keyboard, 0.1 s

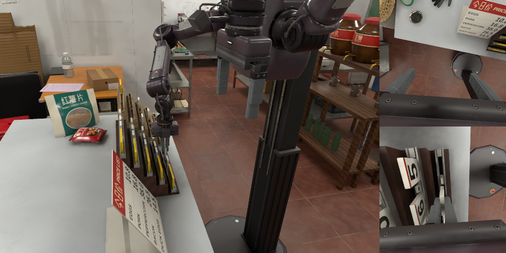R -87 656 1059, 0 100 0, 97 0 23, 7. L 94 196 503, 0 100 0, -34 0 94, 110. Base. Camera 743, 2 46 89, 100 -3 0

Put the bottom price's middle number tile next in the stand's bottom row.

R> d1 f2 s1 x7
